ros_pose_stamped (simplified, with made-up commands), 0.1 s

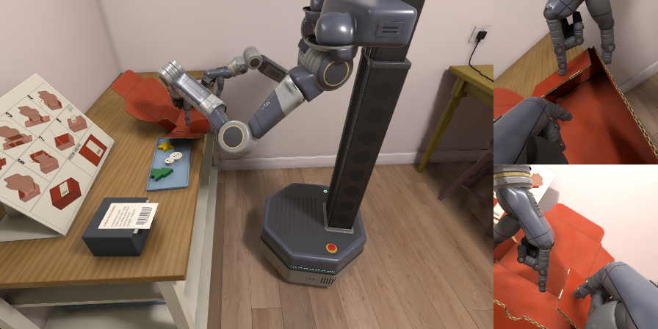R 506 -79 838, 41 23 -88, 89 12 44, 40, tips 15 9 125, 15 83 129, 6 44 68, -10 42 60, -21 41 55. L 552 39 805, 2 -2 -100, -26 97 -2, 71, tips 15 11 123, 15 -106 124, 7 -44 74, -10 -40 66, -21 -39 59. Base. Camera 177 931 1310, 13 -77 -63, -99 -15 -2
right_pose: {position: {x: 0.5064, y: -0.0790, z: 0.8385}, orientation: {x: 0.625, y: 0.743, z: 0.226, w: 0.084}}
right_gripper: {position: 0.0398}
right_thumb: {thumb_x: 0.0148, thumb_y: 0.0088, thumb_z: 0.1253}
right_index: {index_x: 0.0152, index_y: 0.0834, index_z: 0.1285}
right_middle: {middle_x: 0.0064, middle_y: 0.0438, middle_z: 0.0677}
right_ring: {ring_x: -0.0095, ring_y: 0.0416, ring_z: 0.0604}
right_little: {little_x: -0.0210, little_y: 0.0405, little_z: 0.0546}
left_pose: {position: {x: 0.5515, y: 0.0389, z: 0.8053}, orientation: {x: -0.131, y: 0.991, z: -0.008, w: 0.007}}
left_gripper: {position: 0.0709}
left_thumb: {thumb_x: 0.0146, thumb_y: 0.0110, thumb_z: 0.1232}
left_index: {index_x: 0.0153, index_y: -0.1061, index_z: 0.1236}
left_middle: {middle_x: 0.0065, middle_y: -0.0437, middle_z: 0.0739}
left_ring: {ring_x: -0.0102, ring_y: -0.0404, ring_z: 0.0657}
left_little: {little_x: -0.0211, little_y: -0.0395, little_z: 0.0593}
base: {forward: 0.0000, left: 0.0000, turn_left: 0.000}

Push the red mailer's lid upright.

right_pose: {position: {x: 0.5067, y: -0.0780, z: 0.8368}, orientation: {x: 0.624, y: 0.743, z: 0.226, w: 0.083}}
right_gripper: {position: 0.0249}
right_thumb: {thumb_x: 0.0157, thumb_y: 0.0137, thumb_z: 0.1254}
right_index: {index_x: 0.0159, index_y: 0.0825, index_z: 0.1274}
right_middle: {middle_x: 0.0063, middle_y: 0.0439, middle_z: 0.0683}
right_ring: {ring_x: -0.0096, ring_y: 0.0416, ring_z: 0.0604}
right_little: {little_x: -0.0207, little_y: 0.0406, little_z: 0.0544}
left_pose: {position: {x: 0.5515, y: 0.0444, z: 0.8457}, orientation: {x: -0.144, y: 0.990, z: -0.005, w: 0.003}}
left_gripper: {position: 0.0708}
left_thumb: {thumb_x: 0.0149, thumb_y: 0.0110, thumb_z: 0.1235}
left_index: {index_x: 0.0153, index_y: -0.1055, index_z: 0.1240}
left_middle: {middle_x: 0.0066, middle_y: -0.0437, middle_z: 0.0740}
left_ring: {ring_x: -0.0103, ring_y: -0.0404, ring_z: 0.0654}
left_little: {little_x: -0.0214, little_y: -0.0396, little_z: 0.0588}
base: {forward: -0.0001, left: 0.0000, turn_left: 0.000}
